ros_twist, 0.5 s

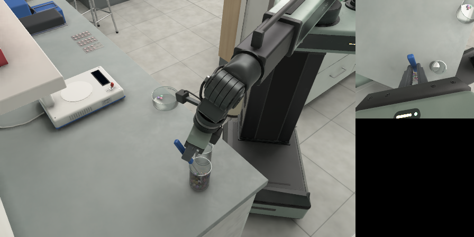R 617 -394 133, -6 -28 -96, -98 22 0, 15. Camera 1092 -348 767, -68 -11 -72, -14 99 -1

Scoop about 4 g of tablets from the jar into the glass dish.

twist: {linear: {x: 0.000, y: -0.001, z: 0.024}, angular: {x: 0.00, y: 0.00, z: 0.00}}
gripper: {position: 0.000}
